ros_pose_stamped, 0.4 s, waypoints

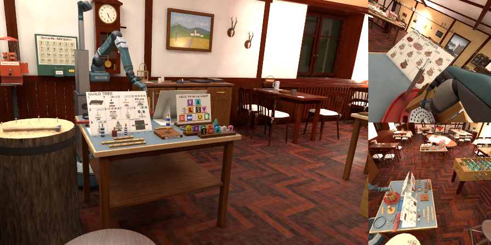R 341 -511 948, 25 -14 -96, 24 -95 20, 12, tips 15 28 124, 15 64 125, 6 45 63. Base. Camera -480 -2679 1311, 48 84 -25, 88 -48 5
pose: {position: {x: 0.3409, y: -0.5114, z: 0.9484}, orientation: {x: 0.981, y: 0.132, z: 0.114, w: 0.087}}
gripper: {position: 0.0116}
thumb: {thumb_x: 0.0153, thumb_y: 0.0282, thumb_z: 0.1245}
index: {index_x: 0.0150, index_y: 0.0644, index_z: 0.1252}
middle: {middle_x: 0.0065, middle_y: 0.0451, middle_z: 0.0626}
base: {forward: 0.0000, left: 0.0000, turn_left: 0.000}

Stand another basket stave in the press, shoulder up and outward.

pose: {position: {x: 0.3400, y: -0.5131, z: 0.9464}, orientation: {x: 0.981, y: 0.131, z: 0.113, w: 0.088}}
gripper: {position: 0.0000}
thumb: {thumb_x: 0.0162, thumb_y: 0.0369, thumb_z: 0.1227}
index: {index_x: 0.0162, index_y: 0.0562, index_z: 0.1232}
middle: {middle_x: 0.0065, middle_y: 0.0444, middle_z: 0.0633}
